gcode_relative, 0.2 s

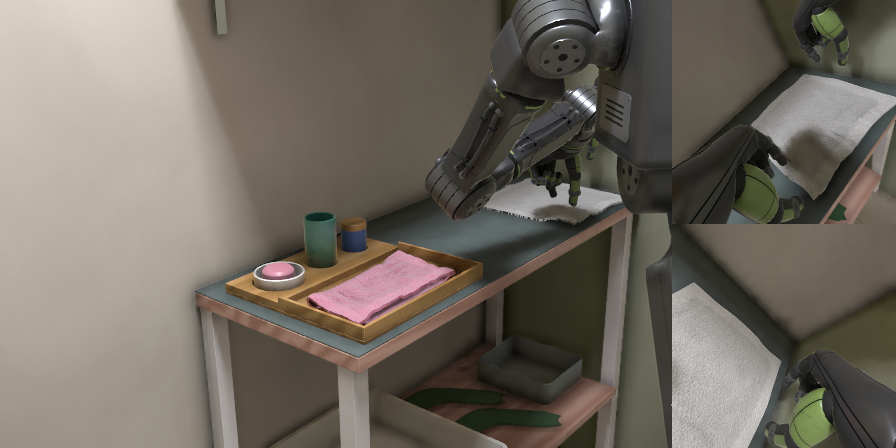R 683 -29 92, 12 -12 -99, 73 68 0, 29, tips 15 17 125, 15 77 125, 6 44 75, -10 40 66, -22 39 59. L 475 62 63, 6 -16 -99, -92 -39 0, 26, tips 15 -18 125, 15 -75 125, 7 -43 75, -10 -40 66, -21 -39 59. Base. Camera -1030 532 544, 95 -2 -33, -3 -100 -4

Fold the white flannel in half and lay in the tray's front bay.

T1 G91 G1 X0.0 Y0.4 Z0.1 A0.0 B0.0 C0.0 S28.6
T2 G91 G1 X7.7 Y4.8 Z4.3 A-1.6 B-0.4 C2.5 S28.1
